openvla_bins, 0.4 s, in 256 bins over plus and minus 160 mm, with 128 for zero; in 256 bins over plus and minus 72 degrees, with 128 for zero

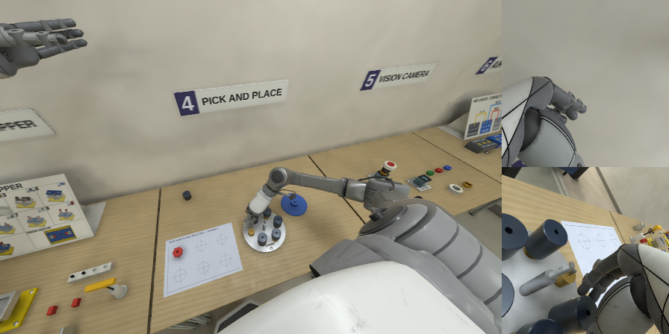R 17 221 760, -21 56 80, -65 54 -54, 48, tips 13 19 134, 25 82 135, 7 83 136, -11 45 66. L -381 -277 341, 90 -37 24, 43 63 -64, 104, tips 9 10 133, 25 -112 135, 7 -113 135, -11 -113 131. Camera 761, 0 -70 -71

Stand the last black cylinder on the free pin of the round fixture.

128 116 116 128 128 128 117 128 128 128 128 128 128 128 128 128 128 126 131 128 128 128 128 128 128 255 128 128 128 128 128 128 128 128 128 128 128 128
